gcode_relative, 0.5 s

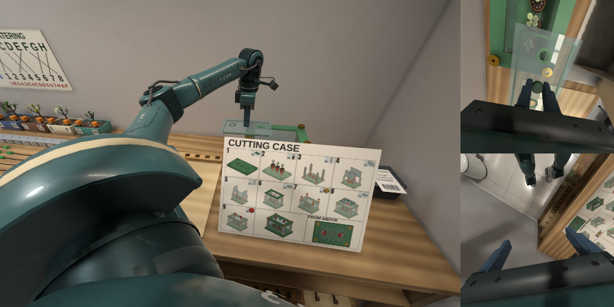R 329 -125 383, 0 0 -100, 0 100 0, 110. L 490 503 226, 0 0 -100, -71 -71 0, 21. Base. Head 53 38. Camera 81 69 543, 47 62 -62, 80 -61 0

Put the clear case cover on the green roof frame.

T2 G91 G1 X98.3 Y-48.0 Z-13.7 A0.0 B0.0 C0.0 S14.7
